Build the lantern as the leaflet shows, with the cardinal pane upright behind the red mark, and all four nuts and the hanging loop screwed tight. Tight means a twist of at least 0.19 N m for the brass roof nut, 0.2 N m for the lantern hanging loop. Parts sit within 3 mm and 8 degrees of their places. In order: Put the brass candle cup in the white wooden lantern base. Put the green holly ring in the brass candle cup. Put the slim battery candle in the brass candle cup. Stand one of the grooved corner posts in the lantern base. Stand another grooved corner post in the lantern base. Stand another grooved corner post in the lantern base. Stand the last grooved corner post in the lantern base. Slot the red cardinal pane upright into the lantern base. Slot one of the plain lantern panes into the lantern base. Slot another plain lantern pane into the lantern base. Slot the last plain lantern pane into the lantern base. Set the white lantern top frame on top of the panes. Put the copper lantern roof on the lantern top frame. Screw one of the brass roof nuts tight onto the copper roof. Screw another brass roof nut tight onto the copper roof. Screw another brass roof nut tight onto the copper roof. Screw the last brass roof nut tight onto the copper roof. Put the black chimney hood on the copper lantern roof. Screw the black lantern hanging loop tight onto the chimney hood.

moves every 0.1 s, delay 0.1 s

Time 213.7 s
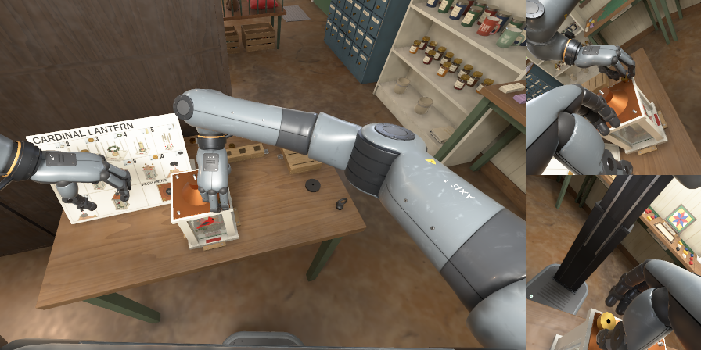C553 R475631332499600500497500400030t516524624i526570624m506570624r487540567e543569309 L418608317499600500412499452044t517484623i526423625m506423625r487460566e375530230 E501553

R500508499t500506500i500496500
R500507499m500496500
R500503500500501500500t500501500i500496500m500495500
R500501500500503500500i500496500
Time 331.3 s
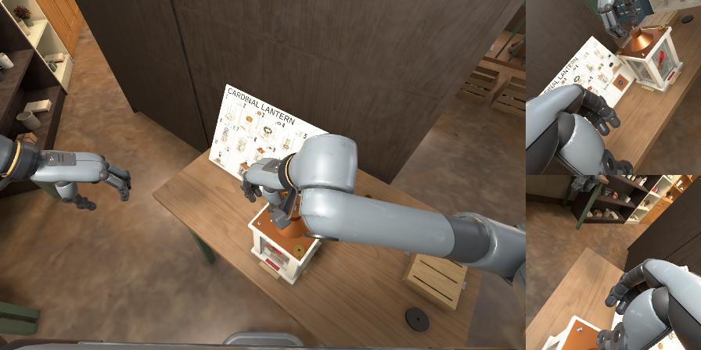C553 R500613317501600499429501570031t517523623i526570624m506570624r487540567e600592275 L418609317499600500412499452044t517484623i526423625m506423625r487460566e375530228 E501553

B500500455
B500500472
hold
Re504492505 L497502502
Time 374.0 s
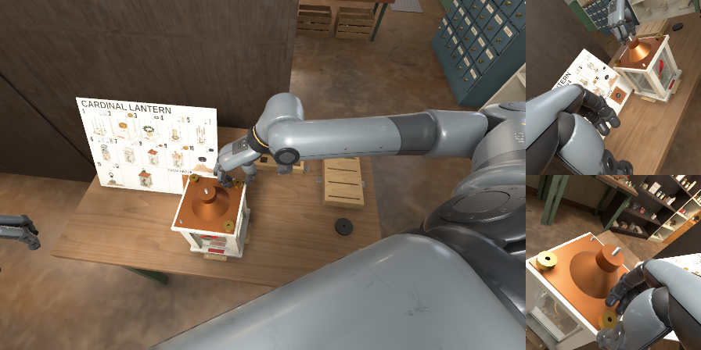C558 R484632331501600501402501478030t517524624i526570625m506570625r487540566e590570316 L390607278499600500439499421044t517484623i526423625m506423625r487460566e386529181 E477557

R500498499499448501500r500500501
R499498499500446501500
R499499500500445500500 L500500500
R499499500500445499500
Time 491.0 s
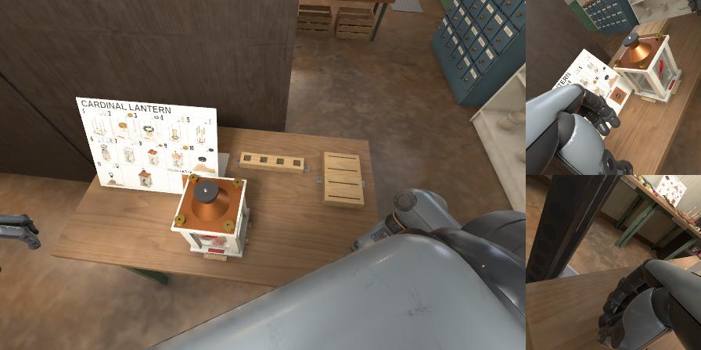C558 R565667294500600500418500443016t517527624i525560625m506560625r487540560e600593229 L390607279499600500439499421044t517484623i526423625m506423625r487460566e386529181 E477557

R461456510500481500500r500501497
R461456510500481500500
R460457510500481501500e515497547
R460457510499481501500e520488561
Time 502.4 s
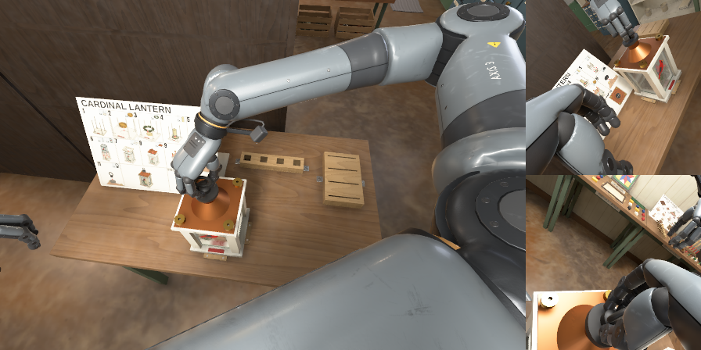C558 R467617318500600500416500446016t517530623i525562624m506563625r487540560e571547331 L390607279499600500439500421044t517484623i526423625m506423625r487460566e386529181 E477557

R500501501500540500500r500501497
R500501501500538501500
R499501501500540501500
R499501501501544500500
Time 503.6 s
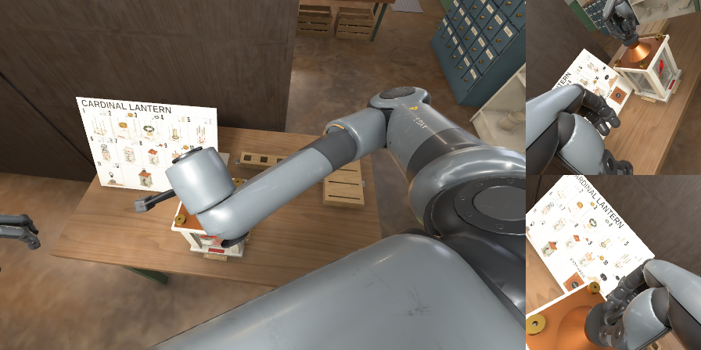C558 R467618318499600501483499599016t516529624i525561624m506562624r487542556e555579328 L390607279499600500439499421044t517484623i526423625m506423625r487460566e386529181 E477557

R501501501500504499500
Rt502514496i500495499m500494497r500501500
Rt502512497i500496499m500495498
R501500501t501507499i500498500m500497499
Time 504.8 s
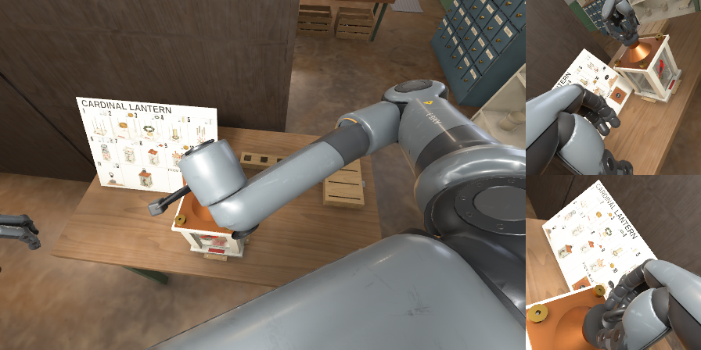C558 R467617319501600501441499581033t517521623i526570624m506571625r487541559e568570328 L390607278499600500439500421044t517484623i526423625m506423625r487460566e386529181 E477557

R502500499499448500500t500497500r500499506
R501499499499448501500t500501500i500502500r500500505
R500499499499450501500e515460499
R500499500499453501500
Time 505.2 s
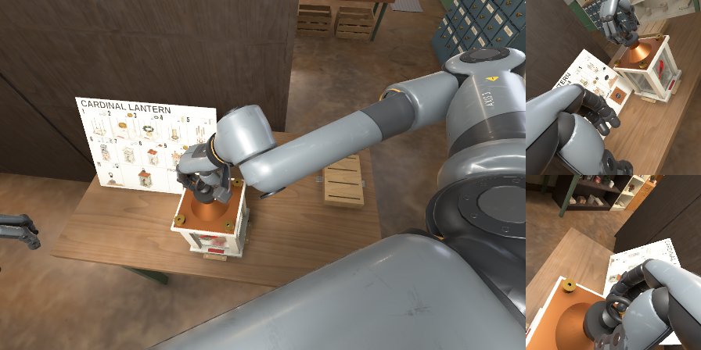C558 R467617318501600501402500517040t517518623i526575624m506575625r487540566e579555327 L390607278499600500439499421044t517484623i526423625m506423625r487460566e386529181 E477557

R499499502499456501500
R499499502499459501500
R500498501499460500500
R500498499499458500500
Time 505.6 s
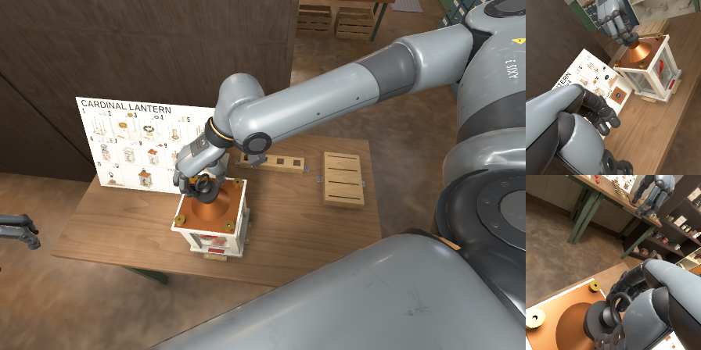C558 R468617319500600501410500456040t517518623i526575624m506575625r487540566e574544330 L390607278499600500439499421044t517484623i526423625m506423625r487460566e386529181 E477557

R499498498499455500500
R499499498499452500500
R499499499499449500500
R499499499499447500500
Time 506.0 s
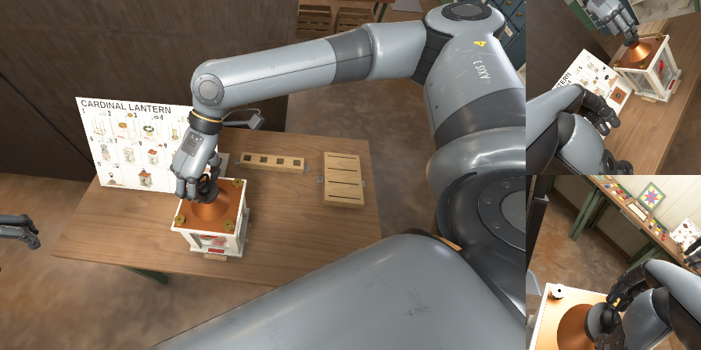C558 R467617319499600500460499408040t517518623i526575624m506575625r487540566e559550334 L390607278499600500439499421044t517484623i526423625m506423625r487460566e386529181 E477557

R499499499499447499500e452507505
R500499499500447499500
R500500499500450500500e455501499
R500501499500457499500 Le500504500
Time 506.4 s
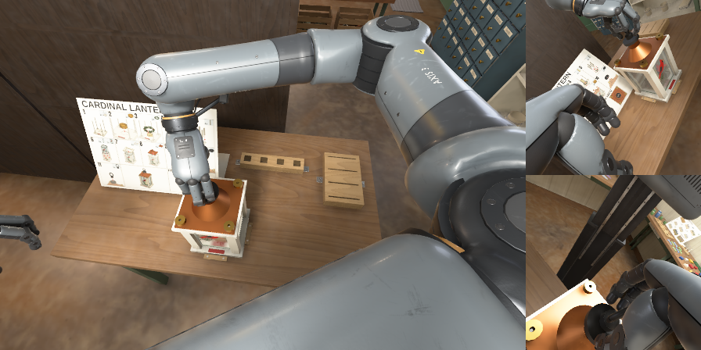C558 R468618318499600498535499406040t517518623i526575624m506575625r487540566e541554335 L390608278499600500439499421044t517484623i526423625m506423625r487460566e386529181 E477557

R500501500501467499500
R500501500500482499500
hold
hold
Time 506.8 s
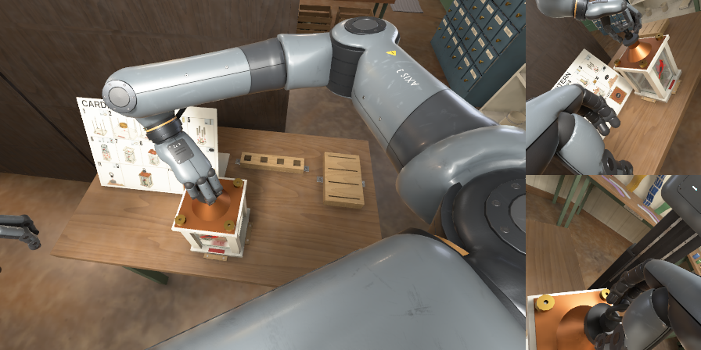C558 R467617319500600498561499421040t517518623i526575624m506575625r487540566e534553334 L390607278499600500439499421044t517484623i526423625m506423625r487460566e386529181 E477557

R501501500501500500500t500501500m500499500
R501501499501500501500t500505500i500496500m500495500
hold
Ri500496500m500495500
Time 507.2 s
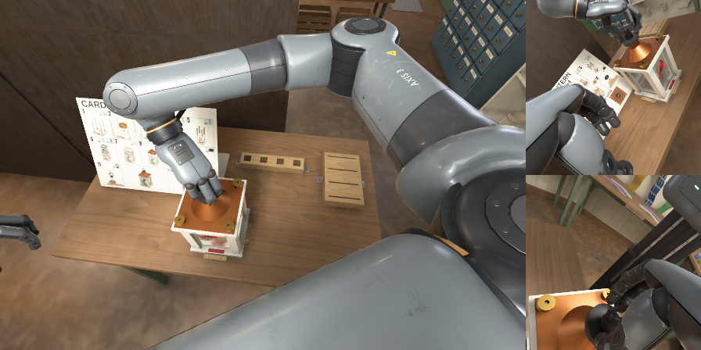C558 R467618318499600499562500421034t517522623i526572624m506572625r487540566e534553334 L390607278499600500439499421044t517484623i526423625m506423625r487460566e386529181 E477557

R500500500500501500500t500503500i500496500m500495500
R500500500500502500500t500503500i500496500m500495500
R500500500500503500500i500496500m500495500
R500500500500504500500t500503500i500496500m500495500
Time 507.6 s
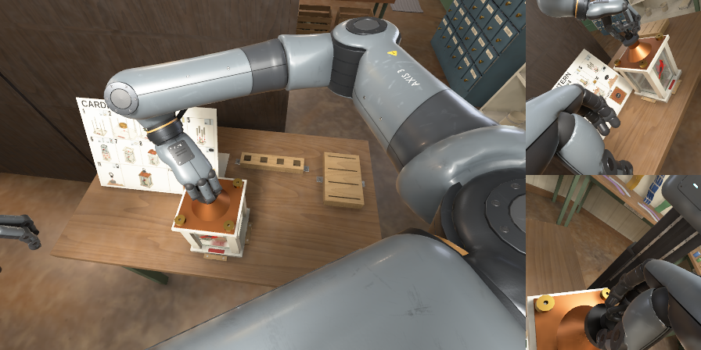C558 R467618318499600499559500420025t517525623i525568624m506566625r487540566e535554334 L390607278499600500439499421044t517484623i526423625m506423625r487460566e386529181 E477557

R500500500500510500500t500503500i500496500m500495500e505498501
R500500500500519500500t500503500i500496500m500497500
R501500500500534500500t500504500i500496500m500500499
R501500500500547500500t500499500i500496500e538497502
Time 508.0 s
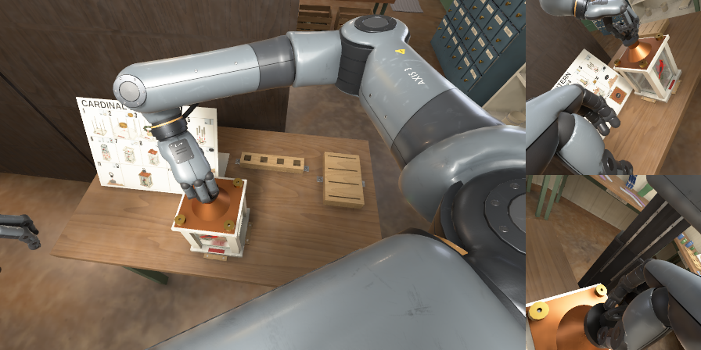C558 R468618318500600500524500403019t517527624i525563625m506564625r487540566e541553335 L390607278499600500439500421044t517484623i526423625m506423625r487460566e387529181 E477557

R501500500500552500500t500503500i500499500m500496499
R501500500500553501500t501509498i500498499m500493498r500500498
R500500500500554501500t501515496i500495498m500490497r500500497e550492493
R500500500499554501500i500494498m500490496
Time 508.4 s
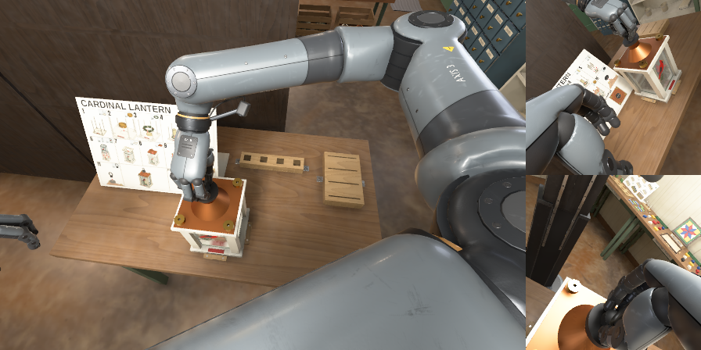C558 R467618318500600501456501410017t517530623i525562624m506564625r487540565e560551334 L390607278499600500439499421044t517484623i526423625m506423625r487460566e386529181 E477557

R500501501500550501500t502513496i499492498m500489496r500500497e538483490
R500501501500545501500r500500497
R500500502500542501500
R500501501500540500500t501512497r500500497e522503491 Le500501500
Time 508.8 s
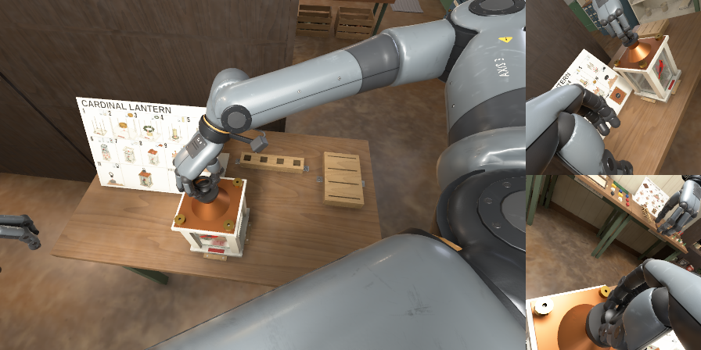C558 R467618319500600500408500460015t518531623i525562625m506563625r487540561e574545330 L390607279499600500439500421044t517484623i526423625m506423625r487460566e386529181 E477557

R500501501500539500500
R500501501500541500500
R500501501501544500500t500513496r500501498
R500501502501548501500
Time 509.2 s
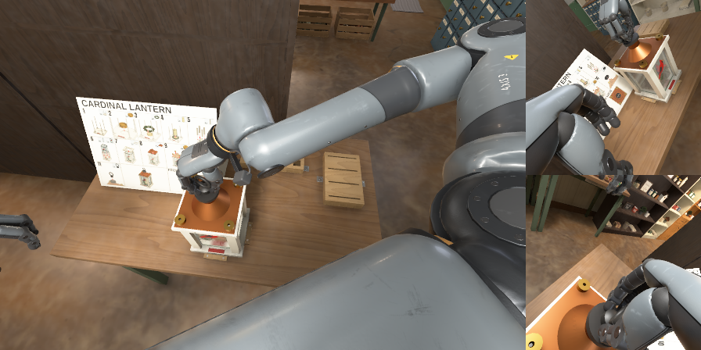C558 R467618318501600500402501520015t518530623i525562624m506562625r487540559e579554327 L390607278499600500439500421044t517484623i526423625m506423625r487460566e386530181 E477557

R500501502501552501500
R500501502501554500500i500494498r500501499
R500501503501554499500e456535507
R501501503500550499500
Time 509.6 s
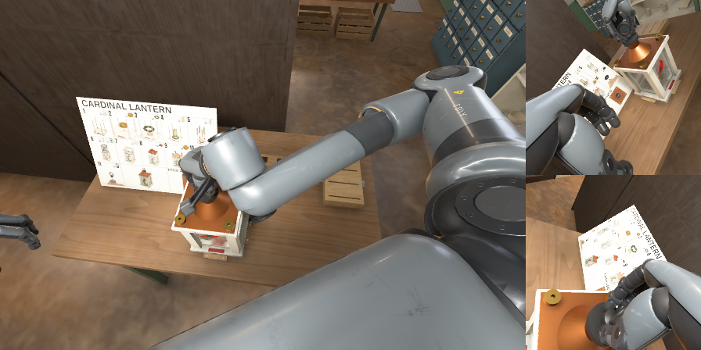C558 R467618318500600500445500584016t517530623i525561624m506562625r487542557e567571329 L390607279499600500439499421044t517484623i526423625m506423625r487460566e386530181 E477557

R501501502501542499500
R502501501501530499500e469518498
R502500501500514500500
hold
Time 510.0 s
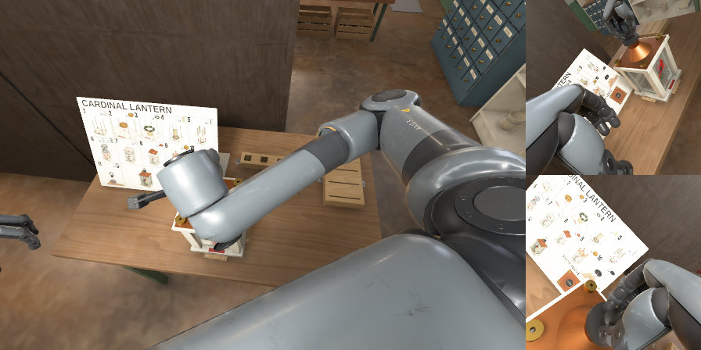C558 R467618318500600500487499599016t517529623i525561624m506561625r487542557e554579328 L390607279499600500439500421044t517484623i526423625m506423625r487460566e387530181 E477557

R502501501500500499500
hold
hold
R502499501500499500500t500508498i500497499m500495498
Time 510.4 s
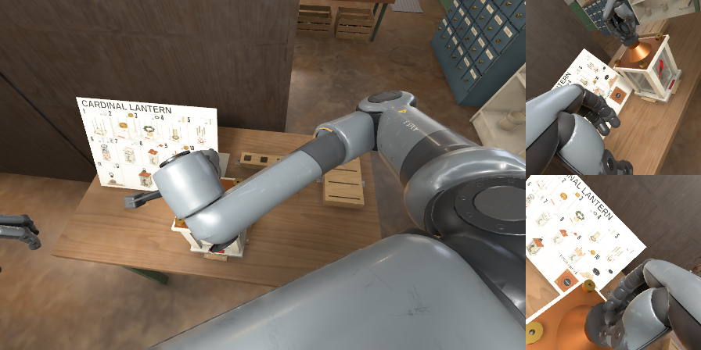C558 R467618318500600501488499599016t517529623i525561624m506561625r487542557e554579328 L390607279499600500439500421044t517484623i526423625m506423625r487460566e387530181 E477557

R503498501500498500500t500501500i500499500m500499500
R502498501500496500500t500499500i500501500m500501500
R502497501500493500500t500499500i500502500m500502500
R502497500500483500500t499499500i500502500m500503500
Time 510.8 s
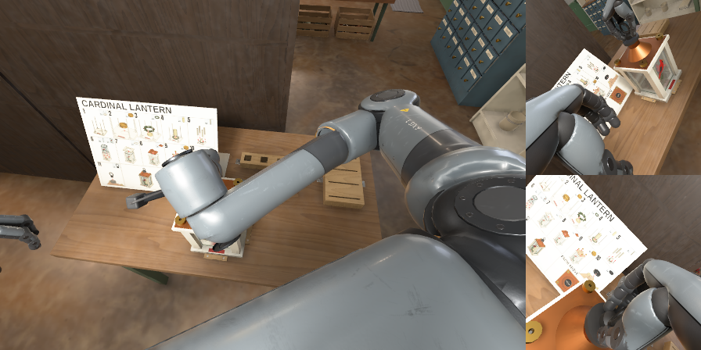C558 R467618319500600501482499598020t517526624i525563624m506563625r487542557e555578328 L390607278499600500439500421044t517484623i526423625m506423625r487460566e387530181 E477557

R501498500500471500500t499498500i500503500m500503500
R501500500499459500500t499493500i501509500m500510500r500499503
R501500499499450500500t500489500i501511500m500511500r500499505e547468496
R501500499500447500500t500492500m500509500r500498506
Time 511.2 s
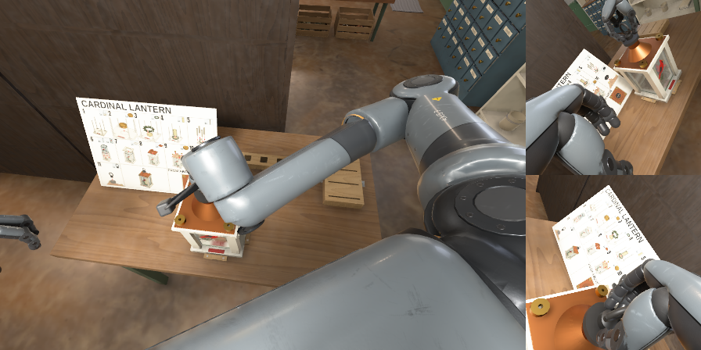C558 R467618319501600501426501567038t517519624i526572624m506573625r487541561e570568328 L390607278499600500439499421044t517484623i526423625m506423625r487460566e386529181 E477557

R501499499500447501500t500498500r500499506e532463494
R501498499499449501500
R500498499499451501500r500500503
R500498500499454501500
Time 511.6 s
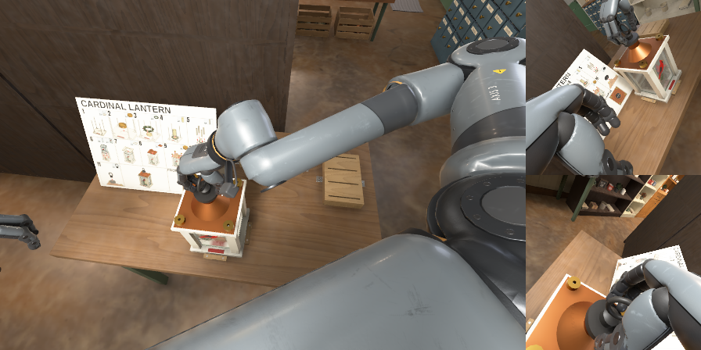C558 R468618318502600501400502509040t517518624i526575624m506575625r487540566e579553327 L390607278499600500439499421044t517484623i526423625m506423625r487460566e386530181 E477557

R500498501499457502500
R499498501499459502500
R499498501500458501500
R499497500500456501500
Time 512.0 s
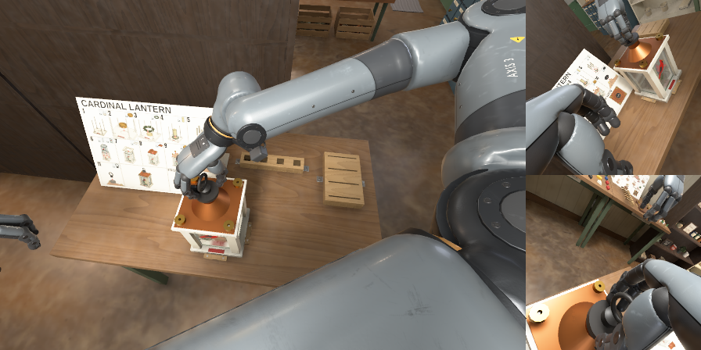C558 R468618319500600501414501449040t517519624i526575624m506575625r487540566e572545330 L390607278499600500439499421044t517484623i526423625m506423625r487460566e386530181 E477557

R499497499499453501500
R499498499499450500500
R498499500499448500500e455513509
R498499500499447500500
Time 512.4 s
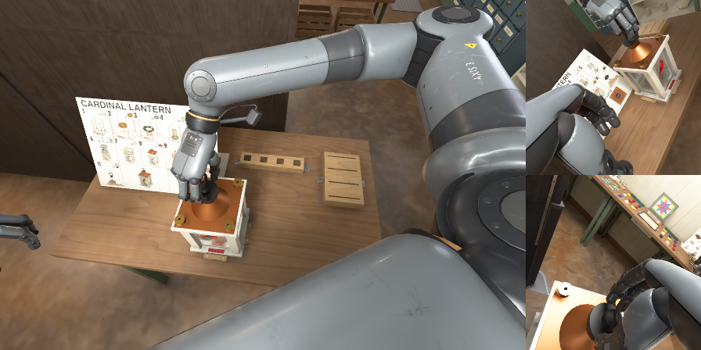C558 R468617318500600500480500402040t517519624i526575624m506575625r487540566e557551334 L390607278499600500439499421044t517484623i526423625m506423625r487460566e386530181 E477557

R498499500500447500500e452505503
R499500500500448501500
R499500500500454501500e463499499
R499502500500462500500 Le501501500
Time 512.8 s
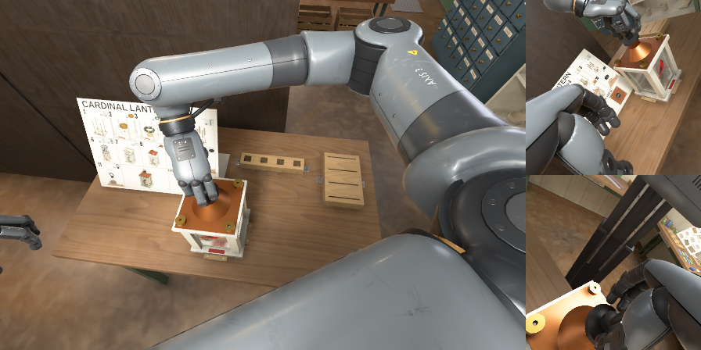C558 R468617318499600499543500410040t517519624i526575624m506575625r487540566e539552335 L390607278499600500439499421044t517484623i526423625m506423625r487460566e386530181 E477557

R500501500500476500500
R500500500
hold
hold
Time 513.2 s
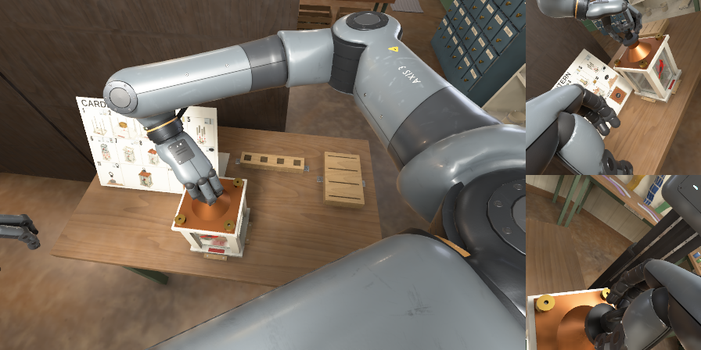C558 R468617318500600499561499421040t517519624i526575624m506575625r487540566e534552335 L390607278499600500439499421044t517484623i526423625m506423625r487460566e386529181 E477557

Rt500502500i500499500m500498500
R499500500t500505500i500496500m500494500
Rt500505500
Rt500505500i500496500m500494500
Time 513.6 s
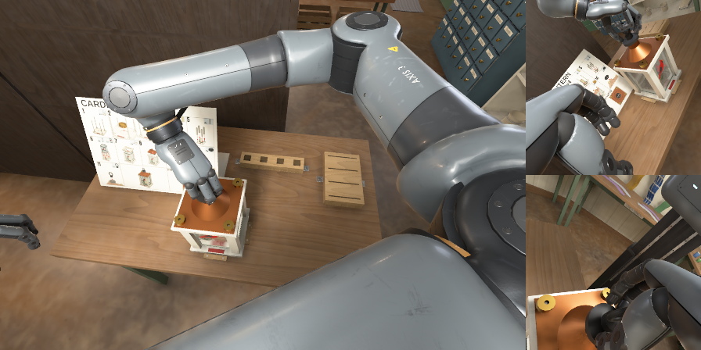C558 R467617319500600499561500420033t517522624i526572624m506571625r487540566e534552335 L390607278499600500439499421044t517484623i526423625m506423625r487460566e386529181 E477557

Rt500504500i500496500m500494500
R500499500500501500500t500504500i500496500m500494500
R500499500500502500500t500504500i500496500m500494500
R500500500500505500500t500504500i500496500m500494500
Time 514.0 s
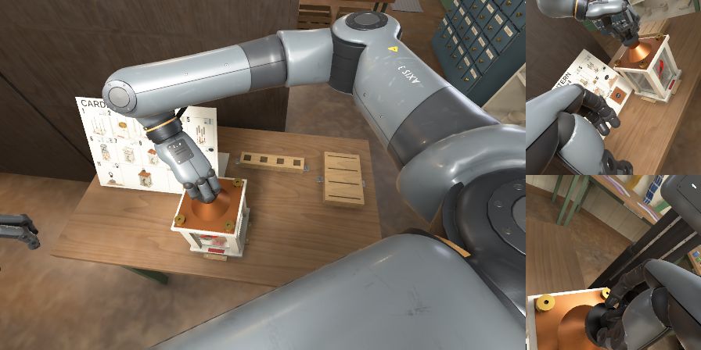C558 R467617318500600499559500420023t517527624i525568624m506565625r487540566e534552335 L390607278499600500439499421044t517484623i526423625m506423625r487460566e386529181 E477557

R500500500500511500500t500504500i500496500m500499499
R501500500500519500500t500500499i500496500
R501501500500533500500i500496500
R501501500499546500500t500499500i500495500e538498502
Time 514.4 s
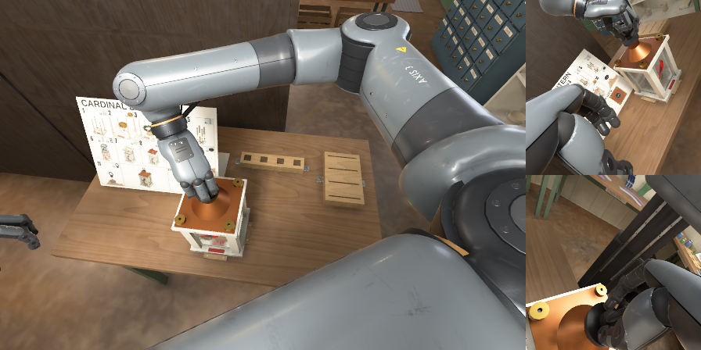C558 R467617318500600500524500403020t517528623i525563625m506565625r487540566e541553335 L390607278499600500439500421044t517484623i526423625m506423625r487460566e387529181 E477557

R501500500499553500500t500503500i500499500m500498500
R500500500500554501500t501509499i500497499m500495499r500500499
R499500500500554501500t501515496i500495498m500492497r500500497e547491493
R499500500500553501500t502515496i499493497m500491496
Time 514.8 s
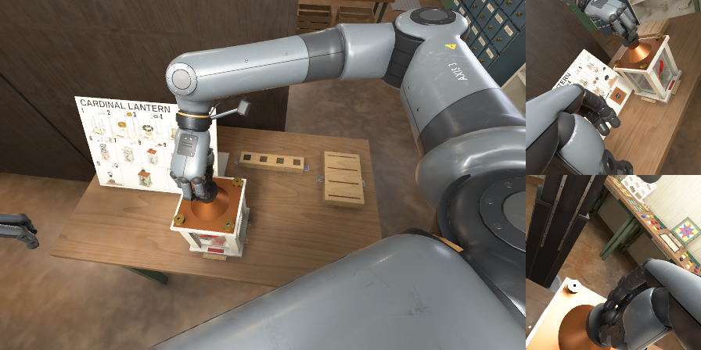C558 R467617318500600500455500411017t517530623i525563625m506565625r487540565e560550334 L390606278499600500439499421044t517484623i526423625m506423625r487460566e386529181 E477557

R499501501500549501500t501514496i499492497m500490496r500500497
R499500501500546501500r500500497e529483490
R499500502500543500500 Le500503500
R499500502500539500500r500500497e521502492
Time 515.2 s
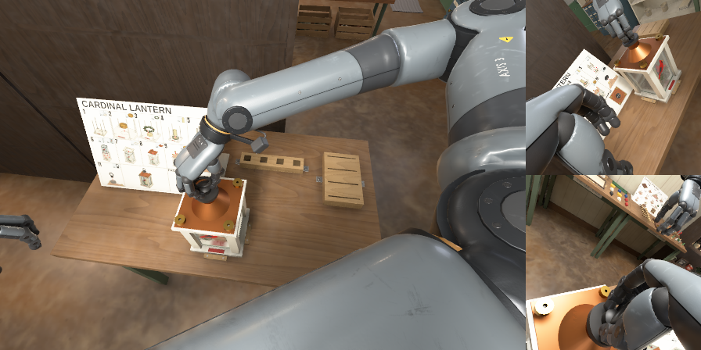C558 R467618318500600500406500467016t517531623i525562624m506564624r487540561e573544330 L390607279499600500439500421044t517484623i526423625m506423625r487460566e386529182 E477557

R499500502500538501500
R499501502501541501500r500500497
R499501502501544500500
R499500502500548500500
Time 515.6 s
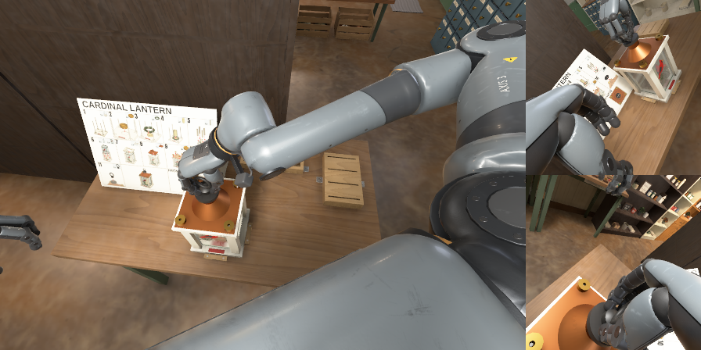C558 R467619318500600500402500520016t517531623i525562624m506564624r487540558e579555327 L390608279499600500439500421044t517484623i526423625m506423625r487460566e386529181 E477557

R499500503500551500500r500501499e482536503
R499501503501553500500
R499501503501554500500
R500500503500550500500r500501499e452530504
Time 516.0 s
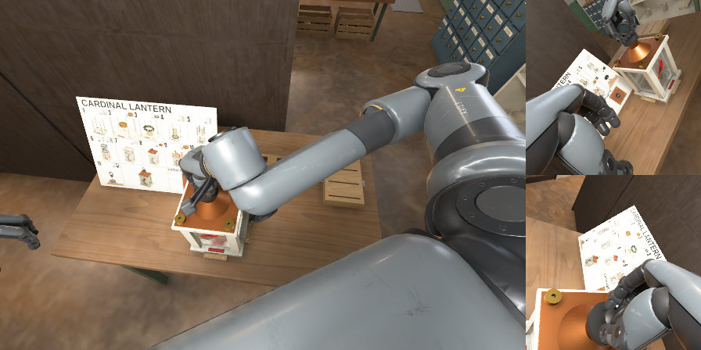C558 R467618319499600501445499583016t517530623i525562624m506563624r487541557e567571329 L390606279499600500439500421044t517484623i526423625m506423625r487460566e386529181 E477557

R501500502500542499500
R501500502501529499500
R501500501500514499500
R502500502
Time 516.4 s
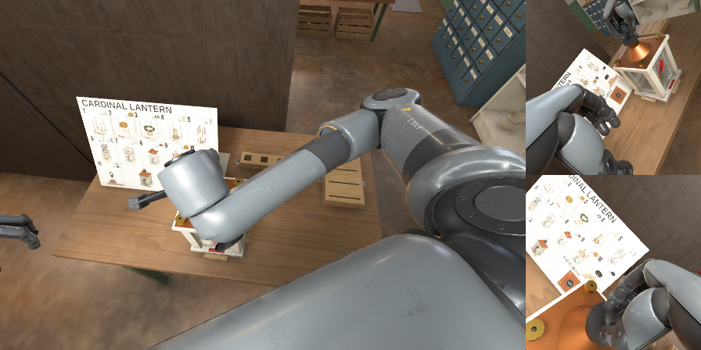C558 R467618318500600501487499599016t517530623i525561624m506563624r487542557e554579328 L390607279499600500439500421044t517484623i526423625m506423625r487460566e387529181 E477557

R502500502
hold
hold
R502499502t500508498i500497499m500496498r500501500
R503498502500498500500t500501500i500499500m500499500r500501500
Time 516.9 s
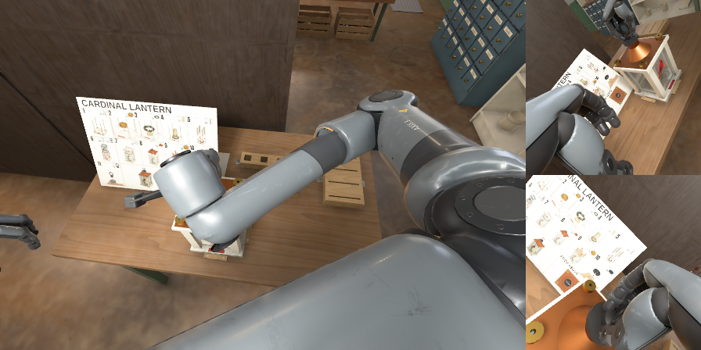C558 R467618319500600501487499599016t517530623i525562624m506563624r487542557e554579328 L390607279499600500439500421044t517484623i526423625m506423625r487460566e387529181 E477557

R503498502500496500500t500499500i500501500m500501500r500499500
R502497501500493499500t500499500i500502500m500502500r500499500
R502498501500483499500t500499500i500502500m500503500
R501499501500471500500t500499499i500503500m500503500e530478503
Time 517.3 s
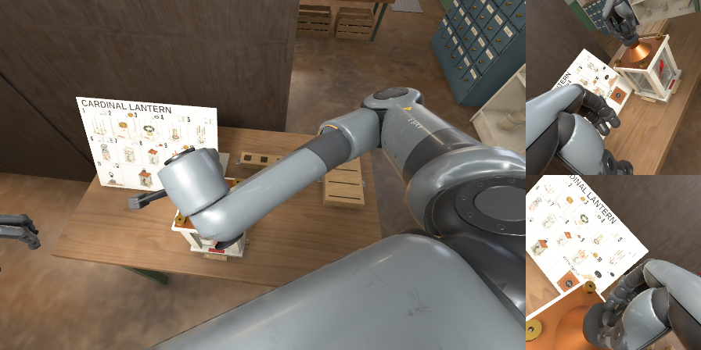C558 R467617319500600501469499595023t518526624i525564624m506565624r487542557e557576329 L390607278499600500439500421044t517484623i526423625m506423625r487460566e386529181 E477557

R501500500499459500500t499494499i501508500m500508500r500499503
R501500499499451500500t499491499i501510500m500509500r500499505
R502500499499447500500t499491500r500499508e543464493
R501500499499447500500t500496500
